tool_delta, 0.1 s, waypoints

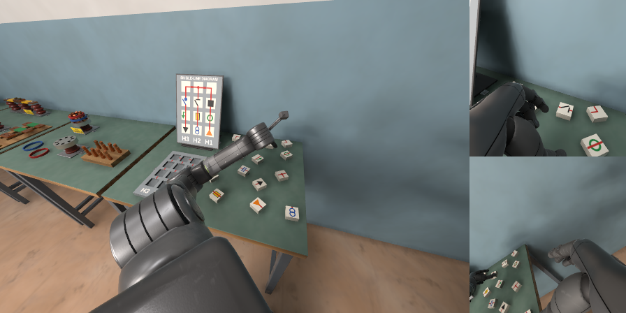R 412 173 105, -65 45 61, 74 20 64, 96, tips 15 -12 123, 21 106 124, 4 106 125, -13 107 122, -28 104 102. L 146 406 586, 55 77 34, 42 10 -90, 40, tips 15 -9 125, 15 -85 125, 6 -43 75, -10 -40 66, -21 -39 59. Base. Head 57 39. Camera 546, -2 64 76, 100 3 0

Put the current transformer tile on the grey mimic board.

R500500500 L505510572497491493501t500500500i500500500m500500500r499500500l499500500 B500501500 E499500
